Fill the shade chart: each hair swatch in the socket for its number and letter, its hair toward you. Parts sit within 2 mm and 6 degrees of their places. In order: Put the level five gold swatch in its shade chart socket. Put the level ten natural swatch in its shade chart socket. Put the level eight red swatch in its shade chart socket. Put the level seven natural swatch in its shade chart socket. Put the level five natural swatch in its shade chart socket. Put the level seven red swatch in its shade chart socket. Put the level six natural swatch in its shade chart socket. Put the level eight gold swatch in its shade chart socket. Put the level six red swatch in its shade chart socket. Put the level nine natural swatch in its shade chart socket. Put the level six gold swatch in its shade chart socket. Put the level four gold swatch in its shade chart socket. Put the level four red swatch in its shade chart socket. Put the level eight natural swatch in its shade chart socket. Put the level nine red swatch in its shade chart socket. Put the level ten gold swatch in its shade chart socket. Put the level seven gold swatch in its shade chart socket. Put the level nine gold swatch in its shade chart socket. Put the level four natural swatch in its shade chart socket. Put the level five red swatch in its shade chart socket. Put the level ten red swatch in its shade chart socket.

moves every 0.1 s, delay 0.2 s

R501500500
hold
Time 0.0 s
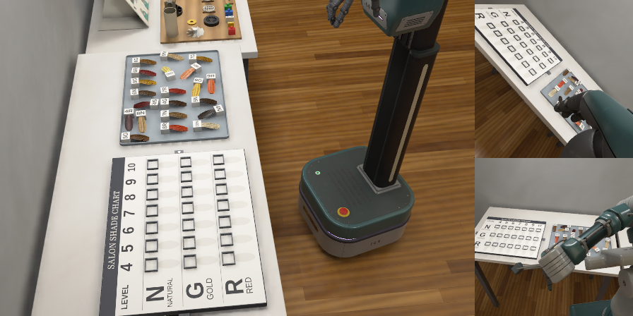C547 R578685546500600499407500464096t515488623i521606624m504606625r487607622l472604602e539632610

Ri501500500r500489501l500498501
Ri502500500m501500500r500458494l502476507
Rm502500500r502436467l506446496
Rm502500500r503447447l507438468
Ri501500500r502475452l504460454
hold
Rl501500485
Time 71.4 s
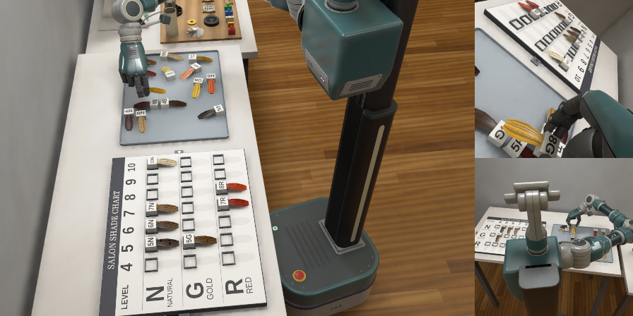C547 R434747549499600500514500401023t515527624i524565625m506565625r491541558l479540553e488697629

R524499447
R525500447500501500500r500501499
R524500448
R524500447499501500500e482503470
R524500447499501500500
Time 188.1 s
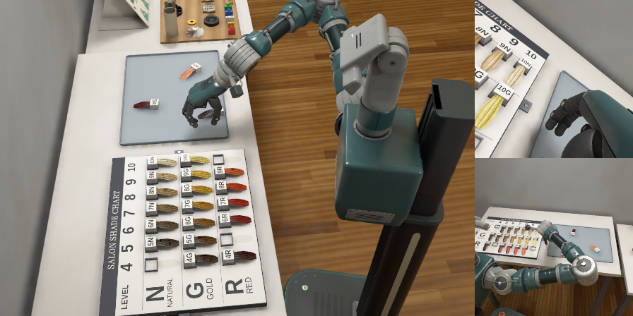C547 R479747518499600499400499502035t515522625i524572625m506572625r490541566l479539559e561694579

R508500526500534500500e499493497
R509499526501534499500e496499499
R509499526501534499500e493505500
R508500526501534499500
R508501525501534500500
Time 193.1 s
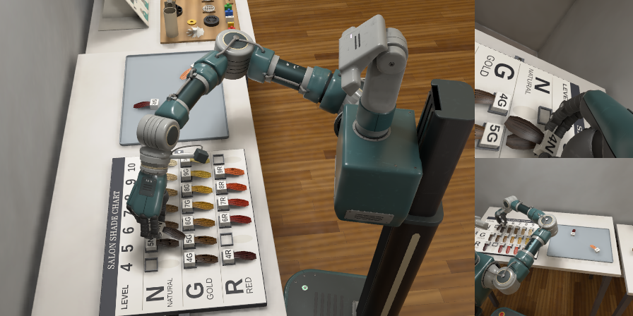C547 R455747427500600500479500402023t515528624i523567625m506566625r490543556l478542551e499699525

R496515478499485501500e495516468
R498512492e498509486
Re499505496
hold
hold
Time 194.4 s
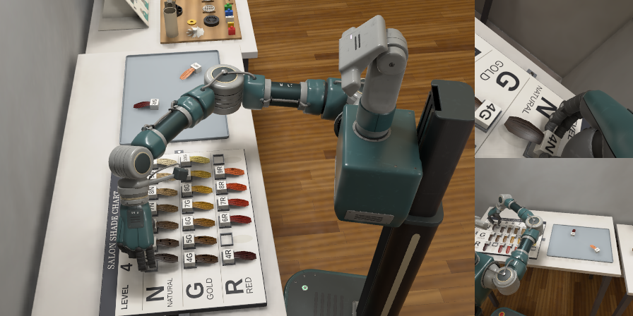C547 R452752413500600499509499400023t515528625i523567625m506566625r490543556l478542551e494709504

R503507501500497500500
R502509500
R501508500
R501507500
R502506500t500511497i500495499m500494498
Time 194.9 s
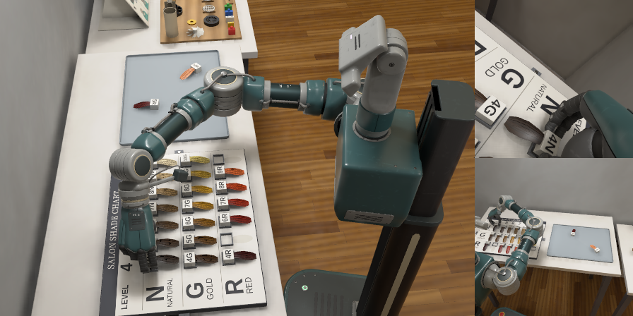C547 R452755413500600499511499401023t515528625i523567625m506566625r490543556l478542551e493711505

R501504500t500504499i500498499m500498499
R501502500t500499500i500501500m500501500
Rt500499500i500501500m500501500
Rt500498500i500502500m500502500
Rt500498500i500502500m500502500
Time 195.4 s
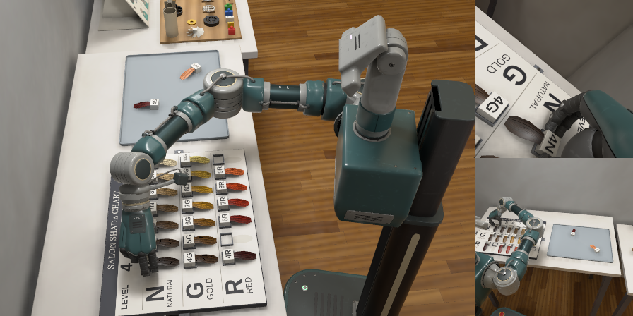C547 R452757413500600499511499401026t515527625i523568625m506568625r490543556l478542551e493713505

Rt500494500i500505500m500504500r500499501l500499501
R501500499t500495500m500503500r500500503l501497503
Ri500502501r500499504l500499504
R501496499i500499501r500497505l501499503
R501489500t501500500i500498500r500498506l501500506
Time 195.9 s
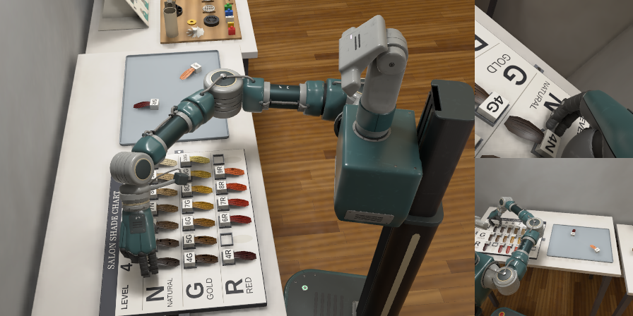C547 R452757413500600499511499401036t514522625i524573625m506572625r490543558l478540552e493713505

R500481505500504500500
R499475515500510500500r500501503e504481520
R498476529500519500500r500500502
R497484541500527500500l500500501
R496493548500532500500
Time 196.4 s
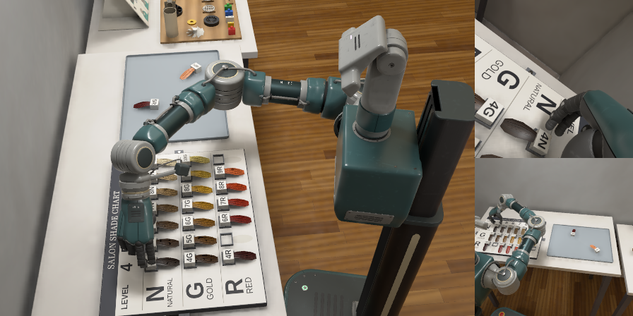C547 R452749417499600499502499400035t515521625i524571625m506572625r490541565l479539559e494708508

R496498550500534500500e519475548
R496499549501534500500e522472542
R496499548501534500500e523473535
R496500548500534499500e523476530
R496500548500534499500
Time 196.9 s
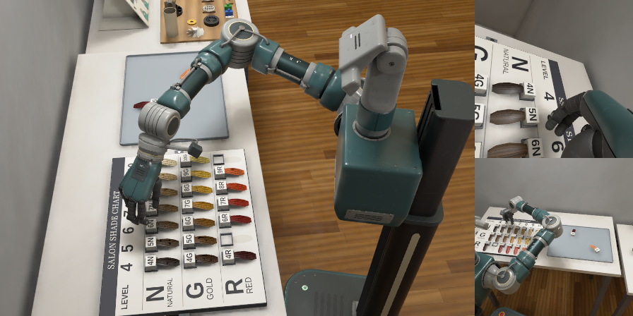C547 R449746442499600500448499414035t515521625i524571625m506572625r490540566l479539560e503695532

R495499549500534500500
R495499548501534500500
R496499548501534500500e518486515
R496499548501534500500e516488513
R496499548500534500500e514490511
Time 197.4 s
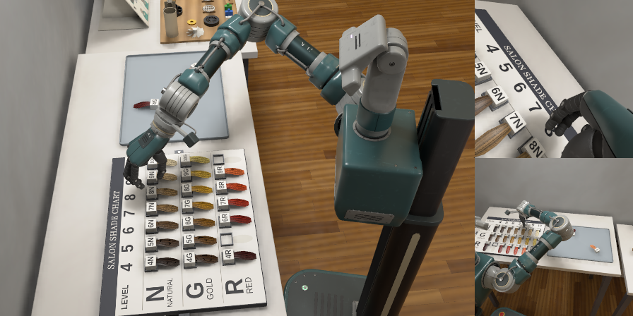C547 R447746467499600499409499458035t515521625i524571625m506572625r490540566l479539560e514685546

R495500548500534500500e511493509
R496500548500534500500e509495507
R496499548501534500500e507497505
R496499548501534500500e505499504
R495499548500534500500e503499502
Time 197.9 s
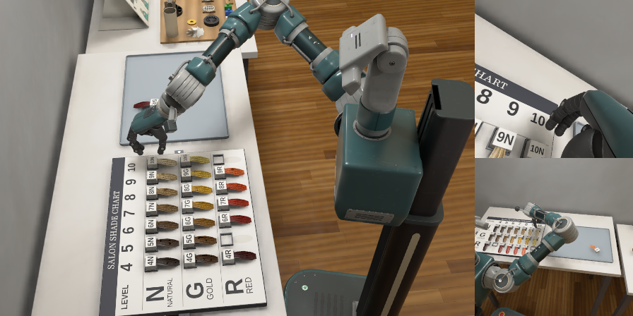C547 R444747493499600499401499517035t515521625i524571625m506572625r490540566l479539560e522680551

R495500548500534500500e502499501
R496500548500534500500
R496500548501534499500
R496499549501534499500e496502498
R495499548501533500500e494508499
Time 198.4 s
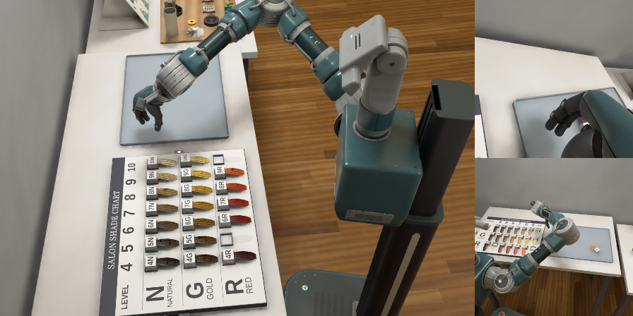C547 R442746518499600498428500570035t515521625i524571625m506572625r490540566l479539560e524680553

R496499548501533501500e492514501
R496501547501533500500
R496501546500532500500
R497504537501527500500
R499509525501518500500
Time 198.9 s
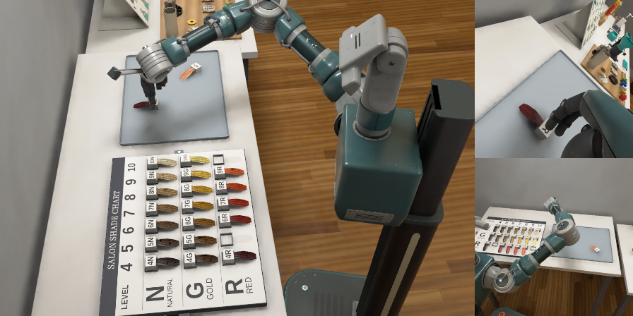C547 R439747543499600499480501598035t515521625i524571625m506572625r490540566l479539560e521684553

R500510513501510500500
R500505505
hold
hold
hold
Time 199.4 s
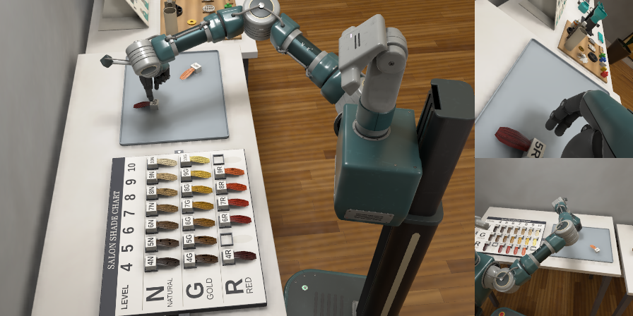C547 R438750553499600499503501600035t515521625i524571625m506572625r490540566l479539560e518688552

hold
hold
R501499498
hold
R501499498
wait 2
R501508499
R501516499
R501521499
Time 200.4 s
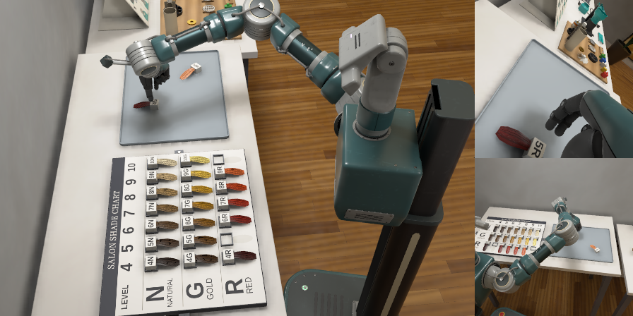C547 R438750553499600500503500600035t515521625i524571625m506572625r490540566l479539560e518688552

R501520499t500504500i500498500m500497500
R502514499t500506500i500496500m500495500e498505500
R502508499t500506500i500496500m500495500
R501502499t500506500i500496500m500495500
Rt500505500i500496500m500495500
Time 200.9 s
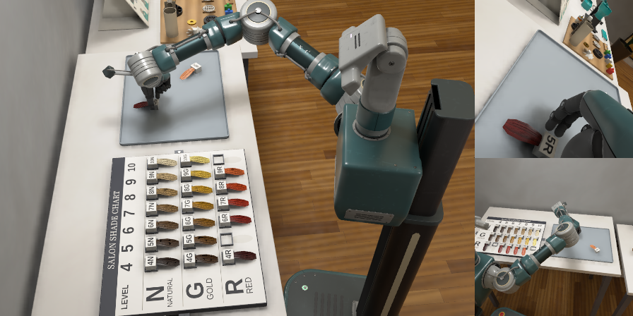C547 R438759553499600500503500600030t515524625i524570625m506570625r490540566l479539560e516692552

Rt500504499i500499500m500498499
Rt500509497i500497499m500496498r500500498l500500498
R501499498t501515495i499495498m500494497r500500497
R501493499i499494498l501500497
R501484498500499500500t501514496i499493498m500493497r500500497
R504474492500495500500r500500497l501501497
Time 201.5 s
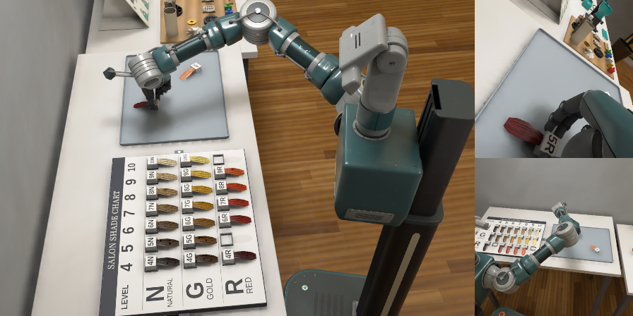C547 R438760553499600500503500600024t515528624i524567625m506567625r490540564l479539558e516692552

R508469484500488500500
R514473471500479500500r500500497l500500498e518481509
R518482461500471500500r500500497l500500498e521484512
R521492455500467500500e520489513
R521497455499466500500r499501498l500501498e518495514
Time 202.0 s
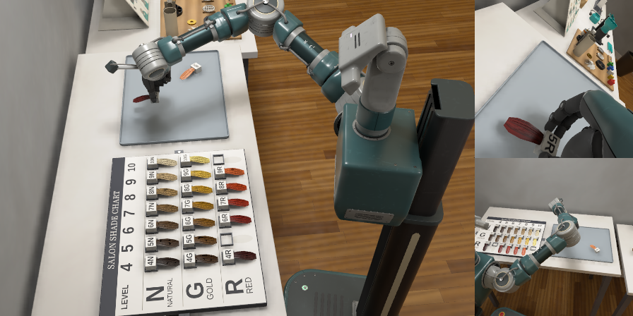C547 R441749547499600499487500599023t515529624i524567625m506567625r491540560l479540555e521686554

R521499455499466499500e516497512
R521499455500466499500e514499511
R521499454500466500500r500501499l500501499e512500509
R521499454499466500500e510501508
R521500455499466500500e509502508
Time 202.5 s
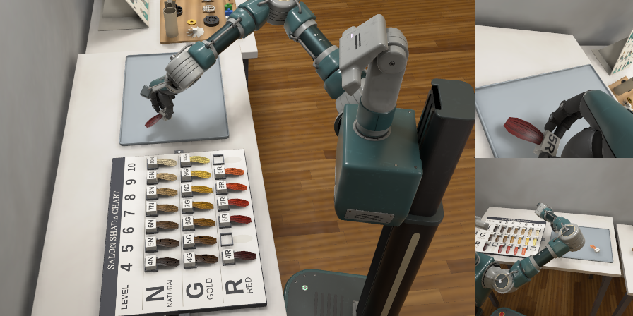C547 R451747525500600500434500575023t515529624i524567625m506567625r490541558l479541552e530682560

R521500455499466500500r500501499e506503506
R521500455500466500500e504503504
R521500455500467500500e502503503
R521499455499467500500e500503501
R521499455499466499500e497503500
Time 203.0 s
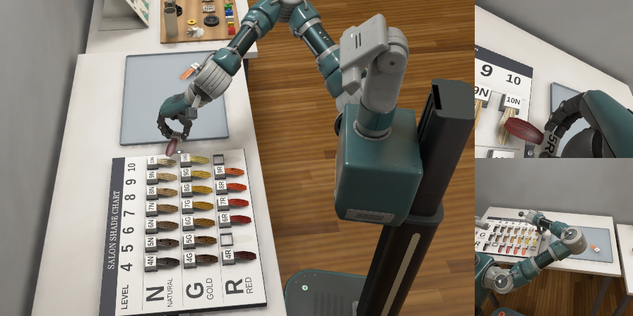C547 R462747502499600500403499524023t515529624i524567625m506567625r490542556l478542551e534682563

R521500455500466499500e494503498
R521500455500466500500e491503495
R521500455499466500500e489503492
R520499455499466500500e486503490
R520500455499466500500e483504487
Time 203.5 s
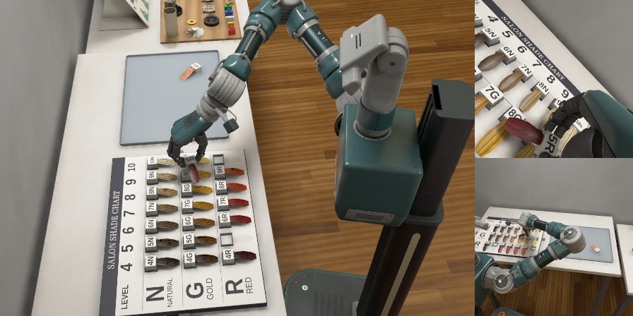C547 R472747479500600501406500465023t515529624i524567625m506567625r490542556l478542551e531683561

R520500455499466500500
R521500455500466499500
R521500455500466500500
R521500455499466500500
R521501455499467500500
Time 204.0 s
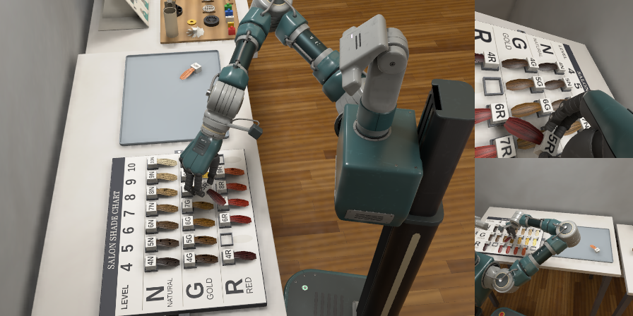C547 R482747457500600500443500418023t515529624i524567625m506567625r490542556l478542551e522684554

R521503456500467500500e471517469
R519506459500469500500
R515512470500477500500
R509516483499487500500
R505512493499494500500
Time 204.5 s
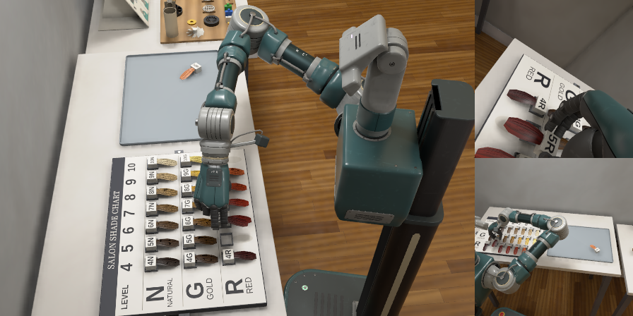C547 R492748435500600500497500400023t515529624i524567625m506567625r490542556l478542551e507692539

hold
hold
hold
R501503500
R501507500500499500500
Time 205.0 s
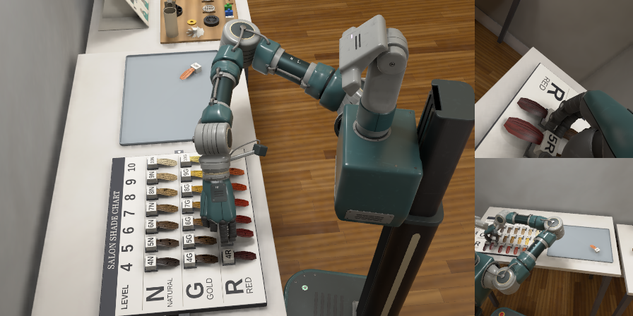C547 R495752430500600499510499400023t515529624i524567625m506567625r490542556l478542551e503697535

R501509500
R501508500
R501507499
R501506499t501510498i499495499m500495499
R501504499t500503500i500498500m500498500
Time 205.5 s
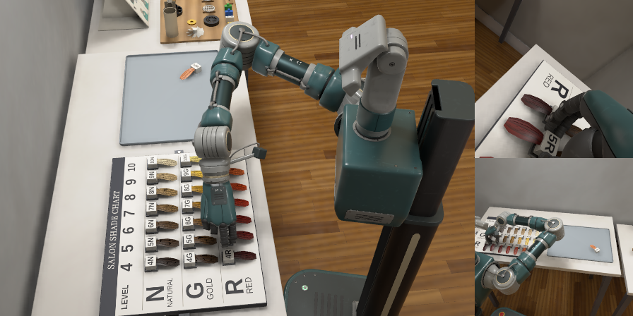C547 R495755431500600499511499401023t515529624i524567625m506567625r490542556l478542551e503699535

R501502499t500499500i500501500m500501500
R501500499t500499500i500501500
R501499499t500499500i500502500m500502500
Rt500499500i500502500m500502500
hold
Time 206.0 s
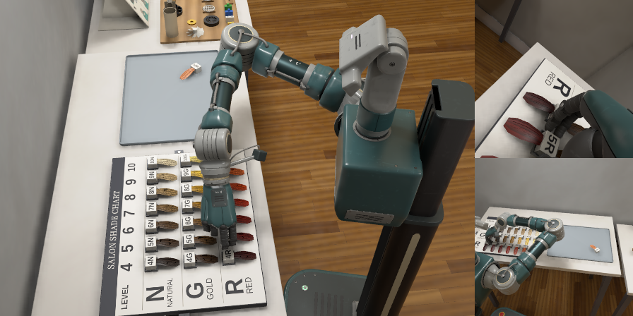C547 R495757431500600499511499401027t515527625i524568625m506568625r490542556l478542551e503700535

R501499499t500499500i500500499
Rt500498500i500499500r500498503l500498504
R501498499r500498506l500499503
R501492499t500498500i500500501r500499505l501497504
R500485501500501500500t500497500i500502500m500502500r500500503l501499504e503491501
R498478511500506500500r500500502l501499504e510485512
